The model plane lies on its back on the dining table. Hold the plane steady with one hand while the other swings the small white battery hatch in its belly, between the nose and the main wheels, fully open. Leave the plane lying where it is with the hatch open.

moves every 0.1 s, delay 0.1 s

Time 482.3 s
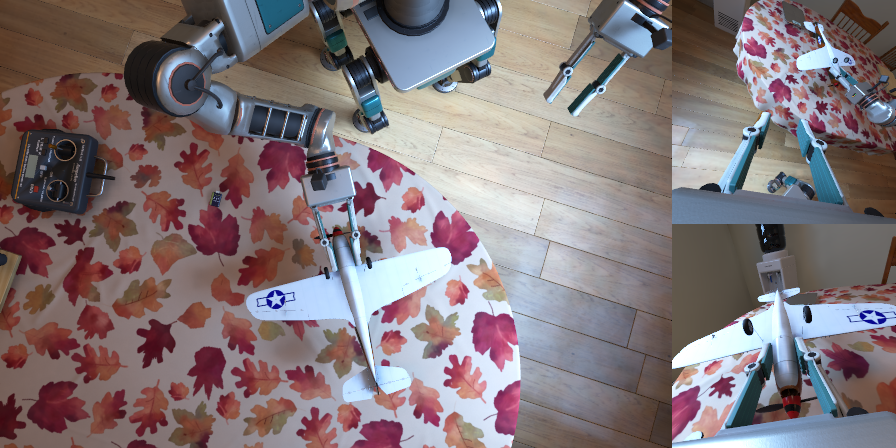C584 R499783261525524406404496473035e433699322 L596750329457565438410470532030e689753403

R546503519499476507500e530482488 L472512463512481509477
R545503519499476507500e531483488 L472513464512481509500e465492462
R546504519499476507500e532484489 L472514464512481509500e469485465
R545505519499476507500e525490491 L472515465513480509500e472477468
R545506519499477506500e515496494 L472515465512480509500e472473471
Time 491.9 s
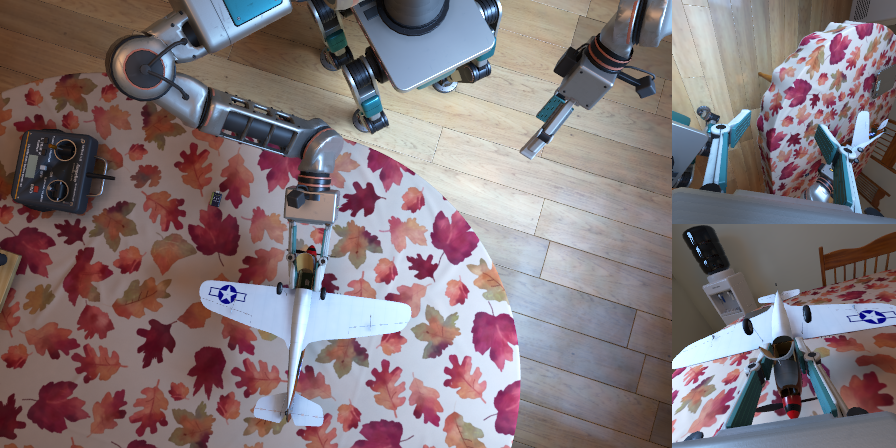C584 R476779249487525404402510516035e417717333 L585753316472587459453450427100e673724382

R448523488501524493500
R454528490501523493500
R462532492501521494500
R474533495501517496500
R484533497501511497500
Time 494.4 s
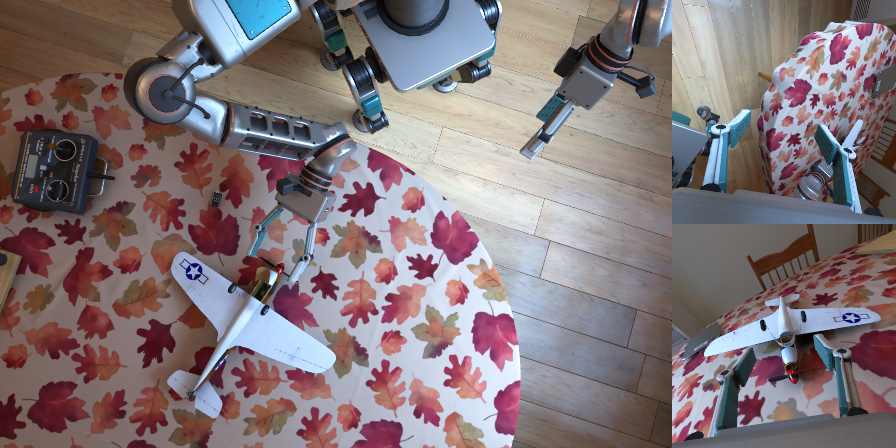C584 R462788260454531417417520553096e424720325 L585753316472587459453450427100e673724382

R512467522
R509473517
R505483510
hold
R500497501
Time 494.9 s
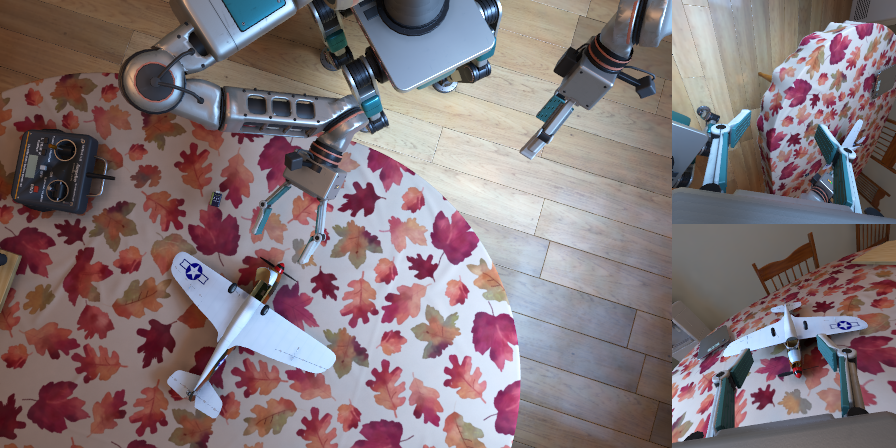C584 R467776268454531417417520553100e420720328 L585753316472587459453450427100e673724382

hold
hold
hold
hold
hold
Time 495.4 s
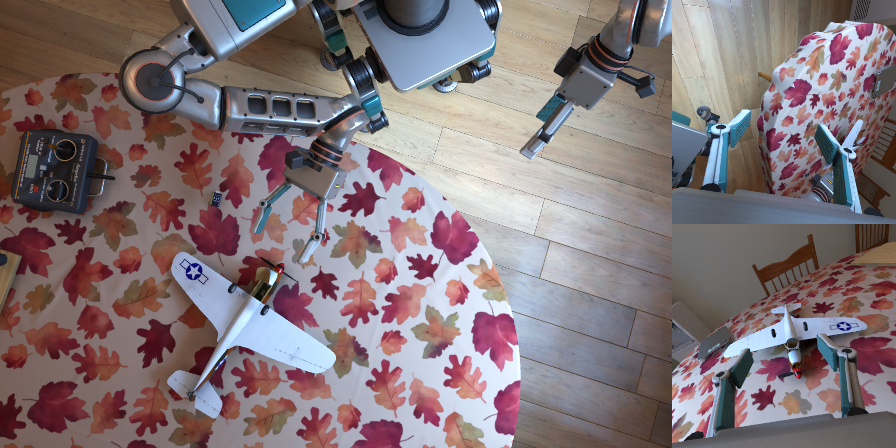C584 R467776268454531417417520553100e420720328 L585753316472587459453450427100e673724382

hold
hold
hold
hold
hold
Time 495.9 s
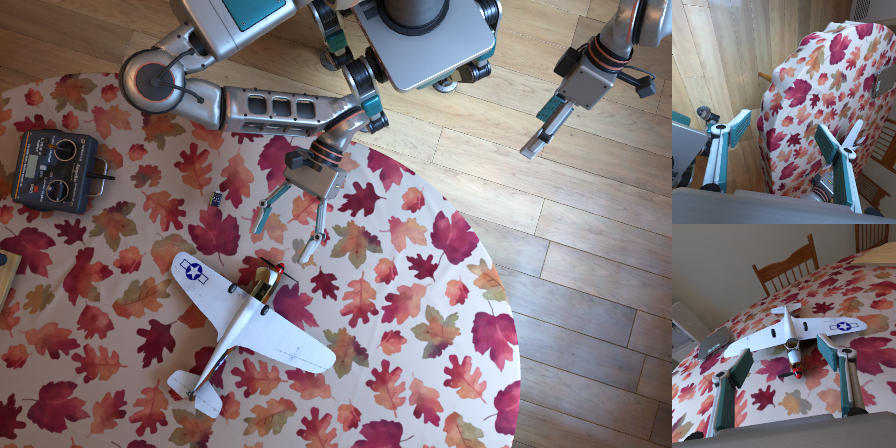C584 R467776268454531417417520553100e421720328 L585753316472587459453450427100e673724382

done
